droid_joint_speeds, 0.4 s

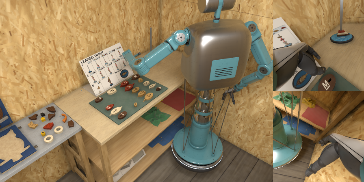R joints -31 28 -18 79 43 -19 -23, 100 -281 638, -28 3 -96, 91 34 -25, 96, tips 15 -12 123, 21 106 124, 4 106 125. L joints -24 58 21 95 82 -45 3, 383 490 955, 8 -39 -92, -98 -20 0, 21, tips 15 -22 124, 16 -72 126, 7 -43 74. Torso joints 422. Base. Camera -1267 725 1950, 79 -11 -61, -18 -98 -5

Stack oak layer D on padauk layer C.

[0.00, 0.00, 0.00, 0.00, 0.00, 0.00, 0.00, 0.00, 0.000, 0.000, 0.000, 0.000, 0.000, 0.000, 0.000, 0.000, 0.000, 0.00, 0.00, 0.00, 0.00, 0.00, 0.00, 0.00, 0.78, 0.000, 0.000, 0.000, 0.000, 0.000, 0.000, 0.000, 0.000, 0.000, 0.000, -0.043, 0.057, 0.573]
